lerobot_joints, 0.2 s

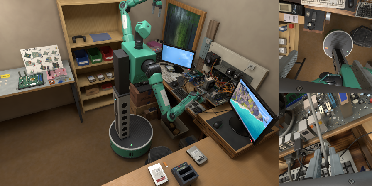R joints 2 44 -11 107 29 -43 37, 624 -396 927, 81 10 -57, -7 -96 -26, 16. L joints -5 140 46 87 -34 115 -145, 391 314 1586, 0 0 -100, 0 -100 0, 110. Torso joints 748. Base. Camera -584 -1286 2068, 36 68 -64, 90 -43 5
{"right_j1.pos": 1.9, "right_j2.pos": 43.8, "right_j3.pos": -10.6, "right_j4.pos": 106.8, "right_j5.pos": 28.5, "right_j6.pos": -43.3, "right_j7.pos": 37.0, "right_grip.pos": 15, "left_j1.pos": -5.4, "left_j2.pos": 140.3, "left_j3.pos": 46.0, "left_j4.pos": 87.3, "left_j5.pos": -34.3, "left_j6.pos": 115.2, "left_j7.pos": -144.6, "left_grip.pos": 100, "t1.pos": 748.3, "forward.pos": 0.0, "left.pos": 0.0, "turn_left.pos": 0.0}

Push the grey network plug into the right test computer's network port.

{"right_j1.pos": 2.0, "right_j2.pos": 45.8, "right_j3.pos": -10.2, "right_j4.pos": 106.2, "right_j5.pos": 39.0, "right_j6.pos": -39.2, "right_j7.pos": 36.4, "right_grip.pos": 0, "left_j1.pos": -5.4, "left_j2.pos": 140.3, "left_j3.pos": 46.0, "left_j4.pos": 87.3, "left_j5.pos": -34.3, "left_j6.pos": 115.2, "left_j7.pos": -144.6, "left_grip.pos": 100, "t1.pos": 748.3, "forward.pos": 0.1, "left.pos": 0.0, "turn_left.pos": 0.0}
